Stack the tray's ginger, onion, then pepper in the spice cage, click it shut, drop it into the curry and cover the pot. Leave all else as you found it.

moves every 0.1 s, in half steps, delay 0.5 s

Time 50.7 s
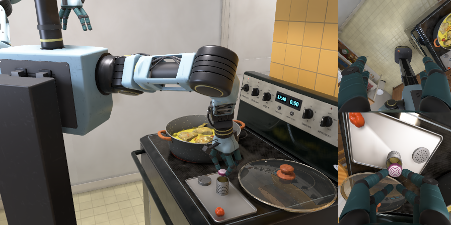C520 R545635468514598510441500581025t518480631i519522631m481510629r481490629e520537401 L396523575500600500594500466112t519566631i519434631m481434631r481566631e342497529

R499532496
R497528497
R497518497
hold
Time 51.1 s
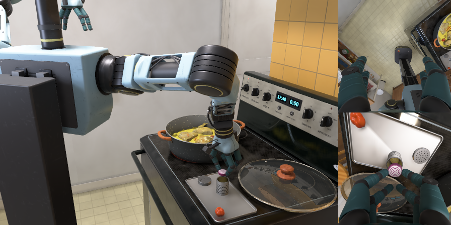C520 R545635467514599510441500581025t518480631i519522631m481510629r481490629e521537401 L396523575500600500594500466112t519566631i519434631m481434631r481566631e342497529

hold
hold
hold
R498498501
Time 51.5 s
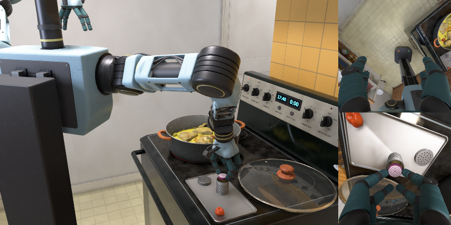C520 R546640467514599510441500581025t518480631i519522631m481510629r481490629e522539403 L396523575500600500594500466112t519566631i519434631m481434631r481566631e342497529

hold
hold
R498498501
hold
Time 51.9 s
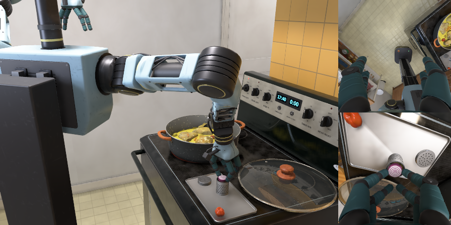C520 R545641467514599510441500581025t518480631i519522631m481510629r481490629e523539403 L396523575500600500594500466112t519566631i519434631m481434631r481566631e342497529

hold
Rt500503499i500496499
Rt500499500i500499500
Rt500498500i500502500m500502500r500498500
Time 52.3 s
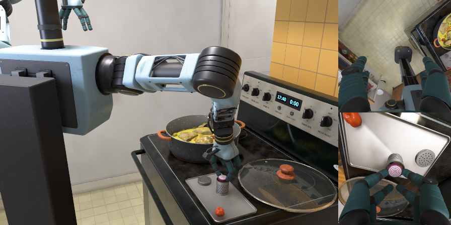C520 R546641467514599510441500581025t518480631i519522631m481510629r481490629e523539403 L396523575500600500594500466112t519566631i519434631m481434631r481566631e342497529

Rt500496500i500504500m500505500r500495500
Rt500490500i500511500m500515501r500485501
Ri500509499m500517501r500483501
Rt500494500i500504500m500514501r500486501
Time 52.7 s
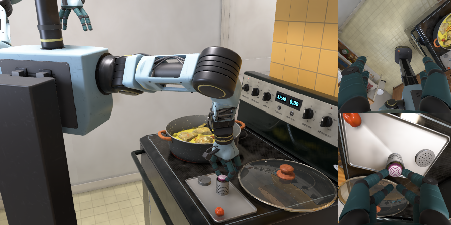C520 R546640467514599510441500581026t518480631i519522631m481510629r481490629e523539403 L396523575500600500594500466112t519566631i519434631m481434631r481566631e342497529

Rt500499500
hold
Ri500499500
hold
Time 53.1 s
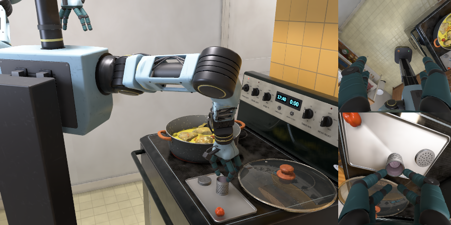C520 R546641467514599510441500581039t518473631i519528632m481519630r481481630e523539403 L396523575500600500594500466112t519566631i519434631m481434631r481566631e342497529

hold
hold
hold
R497500497
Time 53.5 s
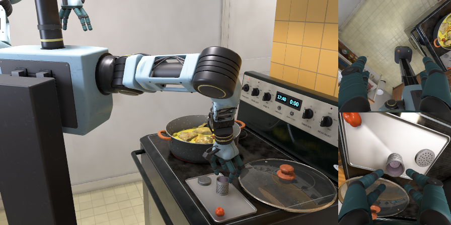C520 R546641467514599510441500581044t518470631i519531631m481529631r481471631e523539403 L396523575500600500594500466112t519566631i519434631m481434631r481566631e342497529

hold
hold
hold
R493486483
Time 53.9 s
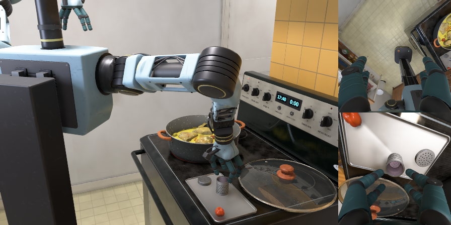C520 R546641467514599510441500581044t518470631i519530631m481529631r481471631e523539403 L396523575500600500594500466112t519566631i519434631m481434631r481566631e342497529

R489476462
R478478425e445466454
R470488396e428456444
R465498379
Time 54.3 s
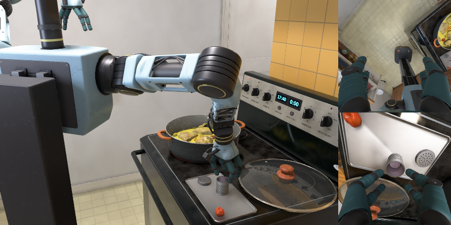C520 R546641467514599510441500581044t518470631i519530631m481529631r481471631e523539403 L396523575500600500594500466112t519566631i519434631m481434631r481566631e342497529

R465500379
R470502396
R476502417e457456489
R483500449e477468498
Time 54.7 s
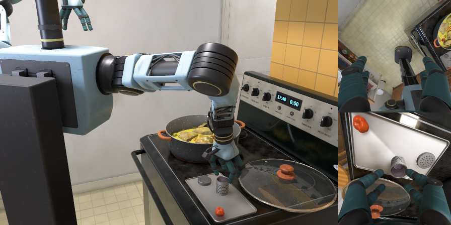C520 R544638460514598510441500581044t518470631i519530631m481529631r481471631e515534397 L396523576500600500594500466112t519566631i519434631m481434631r481566631e342497529

hold
hold
R499500496
hold
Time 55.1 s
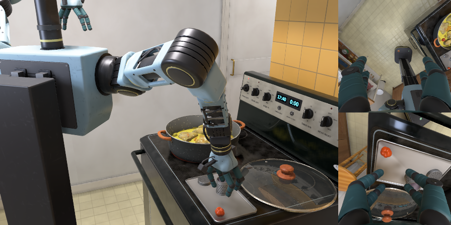C520 R539638442514598510441500581044t518470631i519530631m481529631r481471631e504526392 L396523575500600500594500466112t519566631i519434631m481434631r481566631e342497529

hold
R500520500
R502540501
R502560501
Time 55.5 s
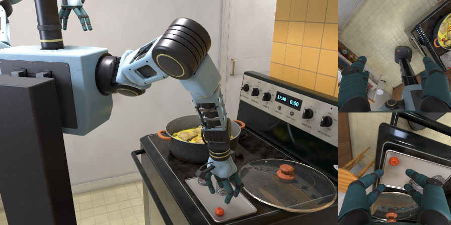C520 R537638437514598510441500581044t518470631i519530631m481529631r481471631e503524392 L396523575500600500594500466112t519566631i519434631m481434631r481566631e343497529

R502566499
R502558499
R500544500
R498526499
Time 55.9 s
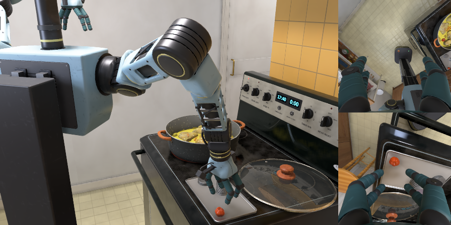C520 R538641437514598510441500581044t518470631i519530631m481529631r481471631e505526392 L396523575500600500594500466112t519566631i519434631m481434631r481566631e342497529

hold
hold
hold
hold
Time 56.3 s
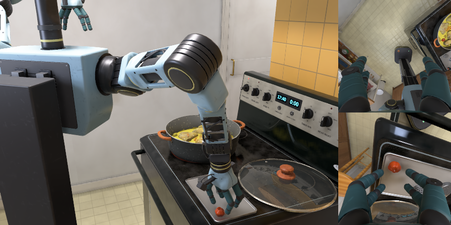C520 R538650437514599510441500581044t518470631i519530631m481529631r481471631e510534393 L396523575500600500594500466112t519566631i519434631m481434631r481566631e342497529

Rt500507500i500494500m500495501r500505501
Rt500513500i500488500m500489501r500511501
Rt500510500i500487500m500488500r500512500
Rt500502499i500497499m500497499r500503499
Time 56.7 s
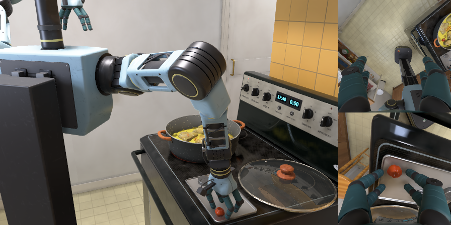C520 R538652437514598510441500581044t518470631i519530631m481529631r481471631e511535393 L396523575500600500594500466112t519566631i519434631m481434631r481566631e342497529

Rt500506498i500493498m500494498r500506498
Rm500495498r500505498
Rt500505499i500495499m500496499r500504499
hold
